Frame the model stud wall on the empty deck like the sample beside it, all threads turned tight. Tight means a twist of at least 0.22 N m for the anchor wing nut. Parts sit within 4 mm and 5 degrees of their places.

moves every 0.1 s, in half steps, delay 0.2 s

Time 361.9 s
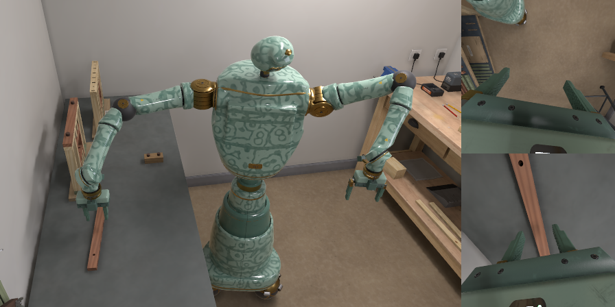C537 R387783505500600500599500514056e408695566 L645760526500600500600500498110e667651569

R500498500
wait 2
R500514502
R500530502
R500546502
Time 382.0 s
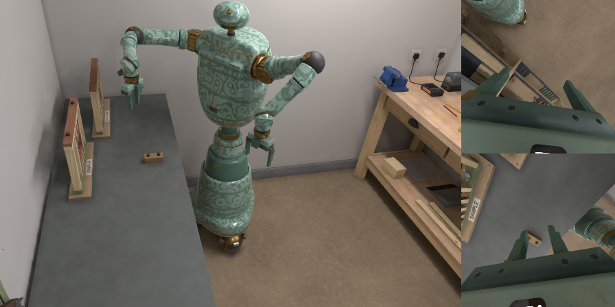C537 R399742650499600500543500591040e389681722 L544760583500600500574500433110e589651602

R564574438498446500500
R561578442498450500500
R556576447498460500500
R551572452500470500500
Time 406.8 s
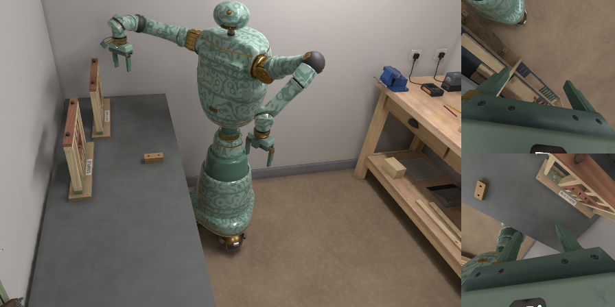C537 R379710687500600500414500552070e388676756 L544760583500600500574500433110e589651602

done
